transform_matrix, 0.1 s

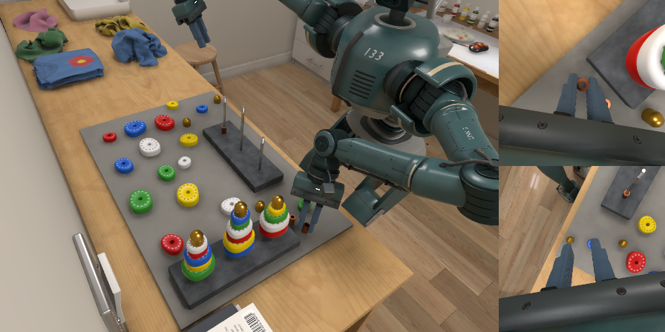R 445 -294 255, -33 25 -91, 62 79 -1, 24. L 369 280 44, 28 29 -91, 74 -67 1, 14. Base. Camera 716 672 700, -31 -65 -69, -93 37 6
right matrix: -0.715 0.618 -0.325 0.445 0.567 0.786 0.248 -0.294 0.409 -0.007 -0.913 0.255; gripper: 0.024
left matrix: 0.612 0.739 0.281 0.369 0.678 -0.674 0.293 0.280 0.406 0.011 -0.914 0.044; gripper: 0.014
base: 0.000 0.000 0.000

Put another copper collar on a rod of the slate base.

right matrix: -0.715 0.618 -0.325 0.445 0.567 0.786 0.248 -0.295 0.409 -0.007 -0.913 0.255
left matrix: 0.638 0.715 0.286 0.372 0.654 -0.699 0.289 0.250 0.407 0.002 -0.913 0.081; gripper: 0.000
